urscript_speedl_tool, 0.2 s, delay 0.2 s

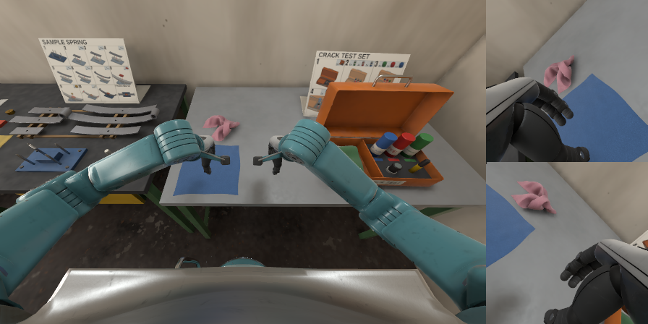R 100 426 300, 0 100 -5, -1 5 100, 45, tips 15 17 124, 21 77 125, 4 77 125. L -106 425 300, 0 100 -5, 0 -5 -100, 44, tips 15 -17 124, 21 -77 125, 4 -76 125. Base. Head 0 54. Camera 1399, 0 81 58, 100 0 0

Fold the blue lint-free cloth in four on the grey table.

speedl(in_tool([0.000, 0.000, 0.000, 0.00, 0.00, 0.00]), a=5) # right
rq_move(134) # right
set_thumb([0.000, 0.000, 0.000]) # right
set_index([0.000, 0.000, 0.000]) # right
set_middle([0.000, 0.000, 0.000]) # right
speedl(in_tool([0.000, 0.000, 0.000, 0.00, 0.00, 0.00]), a=5) # left
rq_move(136) # left
set_thumb([0.000, 0.000, 0.000]) # left
set_index([0.000, 0.000, 0.000]) # left
set_middle([0.000, 0.000, 0.000]) # left
set_base([0.012, 0.205, 0.01])
set_head([0.00, 0.00])
